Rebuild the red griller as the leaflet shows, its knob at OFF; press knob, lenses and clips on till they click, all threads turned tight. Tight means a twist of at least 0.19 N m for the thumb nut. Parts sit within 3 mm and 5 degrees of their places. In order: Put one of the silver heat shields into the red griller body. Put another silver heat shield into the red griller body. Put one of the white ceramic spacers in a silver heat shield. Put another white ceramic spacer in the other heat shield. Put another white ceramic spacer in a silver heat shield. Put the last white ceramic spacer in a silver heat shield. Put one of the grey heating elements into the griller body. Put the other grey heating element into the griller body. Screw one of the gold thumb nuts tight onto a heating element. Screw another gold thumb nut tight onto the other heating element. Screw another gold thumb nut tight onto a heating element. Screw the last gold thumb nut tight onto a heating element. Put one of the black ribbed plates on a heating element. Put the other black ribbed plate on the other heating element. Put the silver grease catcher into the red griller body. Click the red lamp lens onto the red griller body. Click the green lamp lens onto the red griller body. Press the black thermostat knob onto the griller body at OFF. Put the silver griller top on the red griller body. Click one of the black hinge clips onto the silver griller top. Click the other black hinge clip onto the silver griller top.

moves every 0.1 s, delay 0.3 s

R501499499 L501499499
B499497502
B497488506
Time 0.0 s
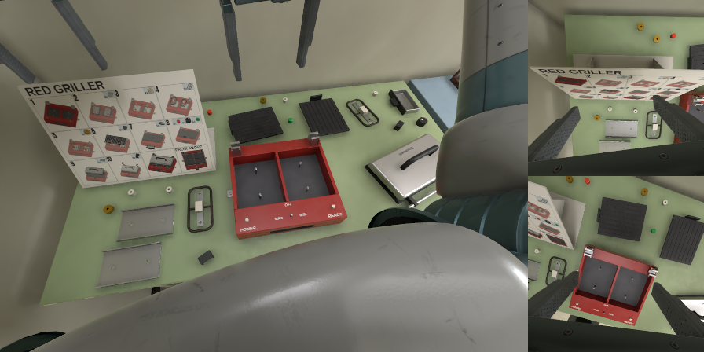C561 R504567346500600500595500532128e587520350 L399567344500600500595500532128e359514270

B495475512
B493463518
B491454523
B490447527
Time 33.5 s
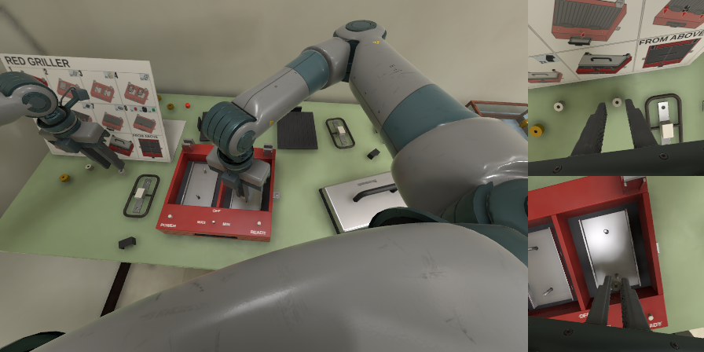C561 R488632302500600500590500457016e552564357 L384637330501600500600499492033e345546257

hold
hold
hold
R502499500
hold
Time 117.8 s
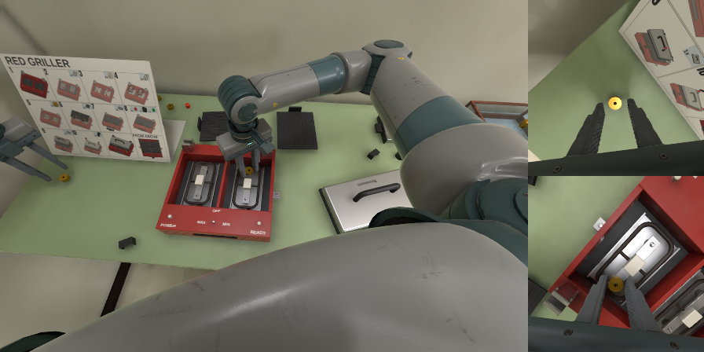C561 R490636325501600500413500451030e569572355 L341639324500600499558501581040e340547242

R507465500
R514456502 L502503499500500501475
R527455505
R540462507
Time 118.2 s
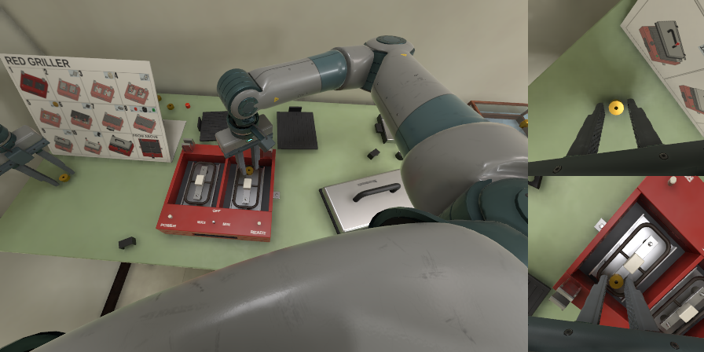C561 R490631325500600500413500451030e569570355 L341645323500600500558500581040e340550242

R550471509500500500500 L501498500500500500500
R552479509
R537487506 L501498500500500500492
R518494502
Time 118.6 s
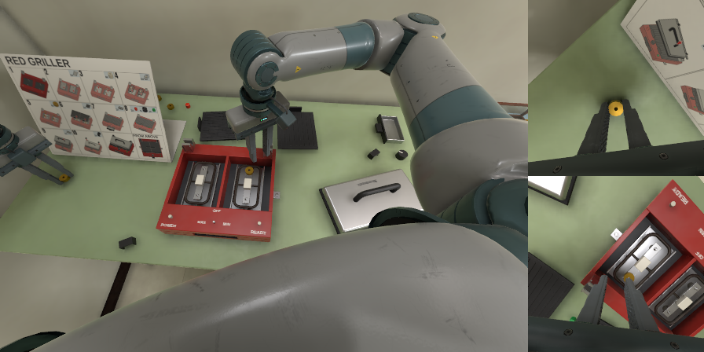C561 R501616327500600500413500451030e577560356 L341646323500600500558500581023e340551242

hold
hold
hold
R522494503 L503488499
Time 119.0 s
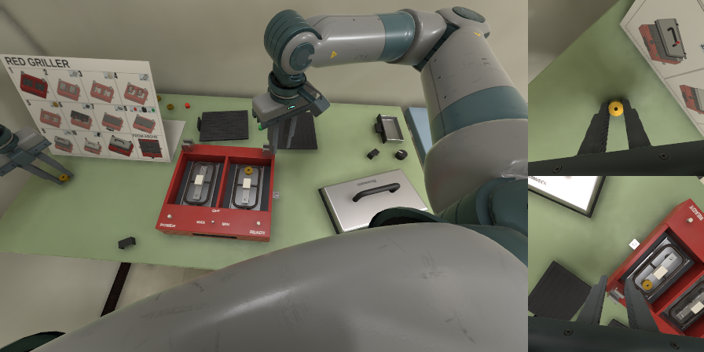C561 R512612329500600500413500451030e592557352 L340645324500600500558500581023e340551243

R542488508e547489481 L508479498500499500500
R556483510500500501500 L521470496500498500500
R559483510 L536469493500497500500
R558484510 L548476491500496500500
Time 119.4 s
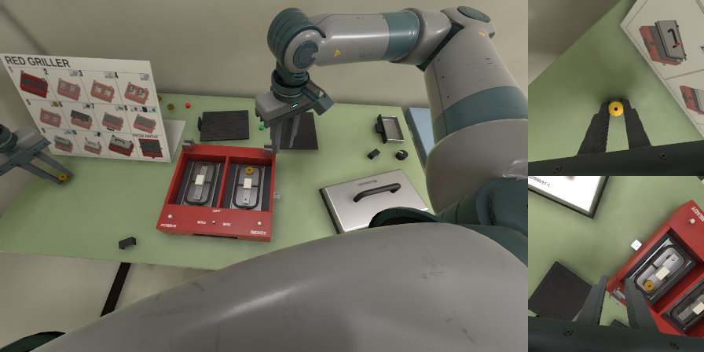C561 R516611330500600500413500451030e595556351 L341644323500600500558500581023e341550242

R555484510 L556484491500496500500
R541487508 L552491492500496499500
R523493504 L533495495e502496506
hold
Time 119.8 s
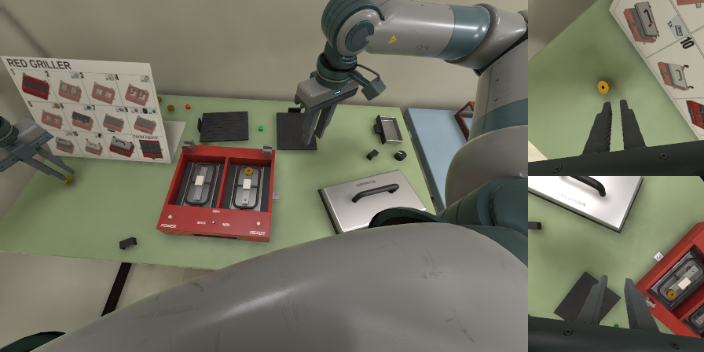C561 R536607334499600500413499451030e617553340 L353636321499600500555500584015e339547240

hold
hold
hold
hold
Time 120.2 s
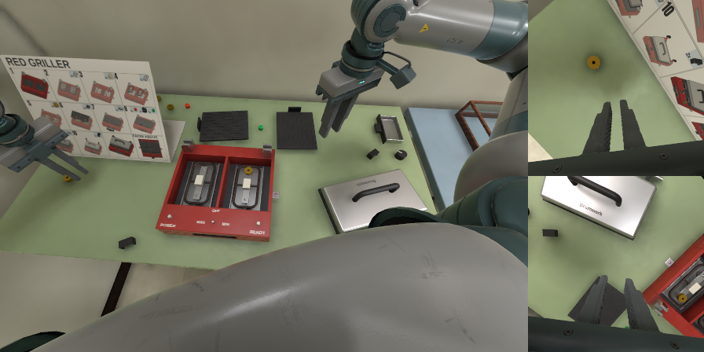C561 R544603336499600500413499451030e628551331 L364633320500600500552500585015e339545241

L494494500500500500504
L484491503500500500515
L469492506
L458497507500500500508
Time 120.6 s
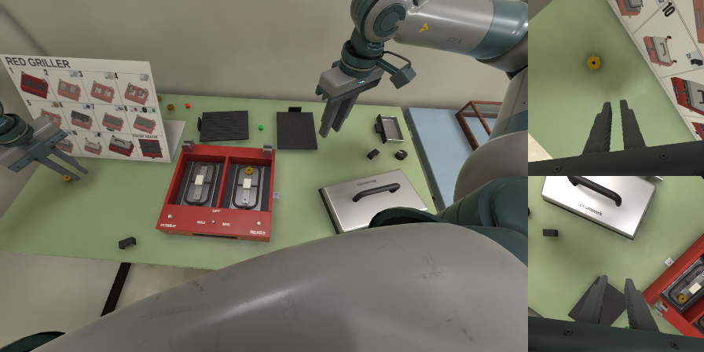C561 R544603336500600500413500451030e628551331 L364633320500600500552500585015e339545241

L455503508
L460507507
L472510505
L484510502
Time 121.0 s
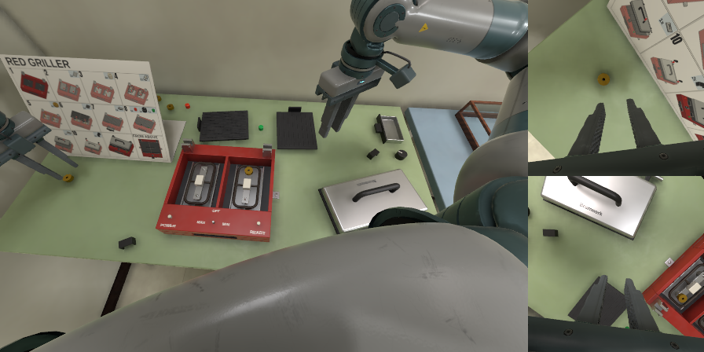C561 R544603336500600500413500451030e628551332 L353631322501600500552500585038e339545240

L494507500
L498502500
R501499499
hold
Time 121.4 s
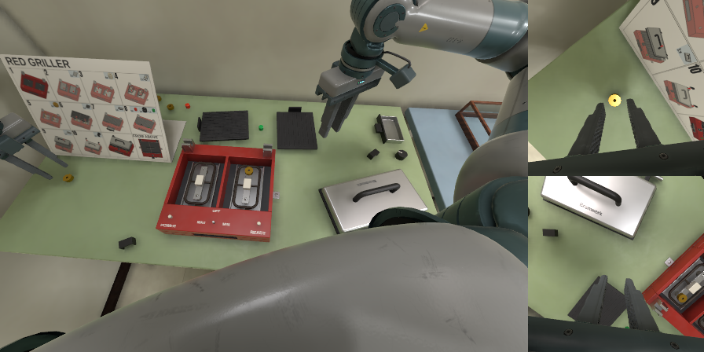C561 R544603336500600500413500451030e628551331 L343635324501600500553500585038e339547241

hold
L501506498500500501500e501501503
L502514497e500503505
L502520497e501504506
L501521498e502508506
L501518498
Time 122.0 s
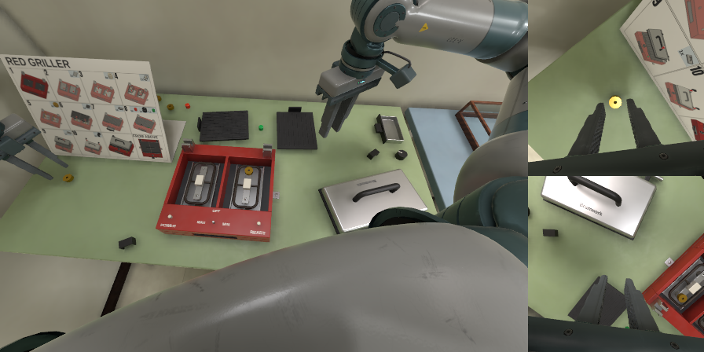C561 R544603336500600500413500451030e628551331 L343636324500600500552500585038e339547241

L501514498
L501508499
hold
hold
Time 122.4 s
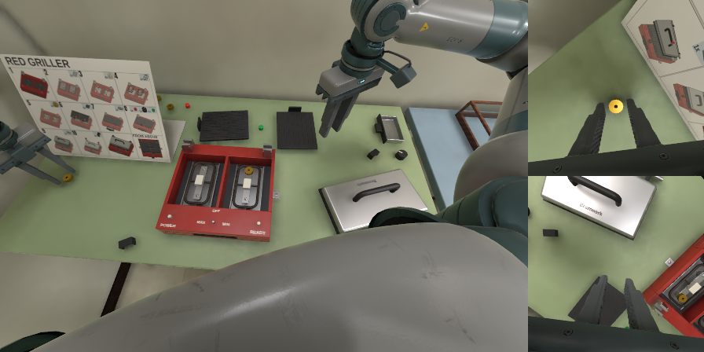C561 R544603336500600500413500451030e628551331 L343643324500600500552500585038e340549242

L501499499500500500477
hold
hold
hold
